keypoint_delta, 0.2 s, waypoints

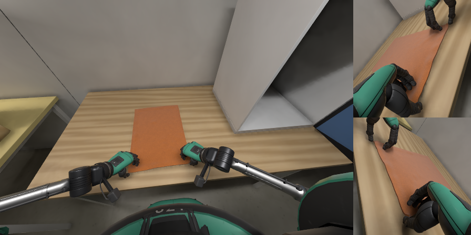R 53 557 221, -8 100 6, -73 -10 68, 26, tips 15 21 125, 21 60 126, 4 64 125, -13 63 121, -28 66 109. L -198 557 182, 4 100 7, -50 8 -86, 36, tips 14 -14 124, 21 -67 126, 4 -64 126, -13 -64 121, -28 -67 109. Base. Head -6 46. Camera 1374, 0 75 66, 100 -1 0

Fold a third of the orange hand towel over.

R500502501491499507508501492t500507500i500493500m500495500r500495500l500495500 L499503500504500508497500497t500498500i500506500m500506499r500505500l500506500 B500500500
